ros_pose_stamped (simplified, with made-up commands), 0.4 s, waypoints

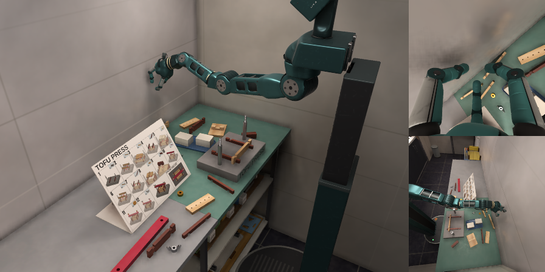R 833 -166 309, 54 -8 -84, -83 -20 -52, 36, tips 0 -27 153, 23 13 153, -23 13 153. Base. Camera -165 1155 1001, 41 -75 -53, -88 -47 -1
pose: {position: {x: 0.8326, y: -0.1662, z: 0.3088}, orientation: {x: -0.735, y: 0.615, z: -0.242, w: 0.149}}
gripper: {position: 0.0361}
thumb: {thumb_x: 0.0000, thumb_y: -0.0265, thumb_z: 0.1525}
index: {index_x: 0.0227, index_y: 0.0131, index_z: 0.1527}
middle: {middle_x: -0.0228, middle_y: 0.0132, middle_z: 0.1527}
base: {forward: 0.0000, left: 0.0000, turn_left: 0.000}

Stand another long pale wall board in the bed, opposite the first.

pose: {position: {x: 0.8329, y: -0.1661, z: 0.2064}, orientation: {x: -0.736, y: 0.615, z: -0.242, w: 0.149}}
thumb: {thumb_x: 0.0000, thumb_y: -0.0262, thumb_z: 0.1527}
index: {index_x: 0.0229, index_y: 0.0135, index_z: 0.1529}
middle: {middle_x: -0.0230, middle_y: 0.0135, middle_z: 0.1528}
